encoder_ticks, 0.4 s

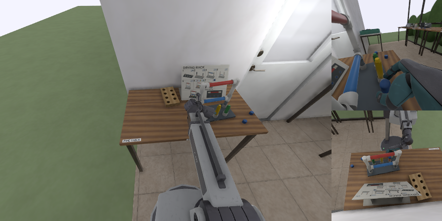R joints -9 84 53 -53 -75 142, 676 -61 106, 64 -20 -74, -31 -95 -1, 40, tips 19 20 122, 23 74 123, 10 77 122, -8 29 69, -18 30 61. Torso joints 561. Base. Camera 32 181 776, 67 8 -74, 12 -99 0
1940,3009,53,1441,1192,3668,40,19,20,122,23,74,123,10,77,122,-8,29,69,-18,30,61,561,0,0,2048

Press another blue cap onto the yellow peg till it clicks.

1950,3034,46,1447,1184,3641,42,16,19,122,24,76,123,6,76,123,-9,31,75,-18,31,67,561,0,0,2048
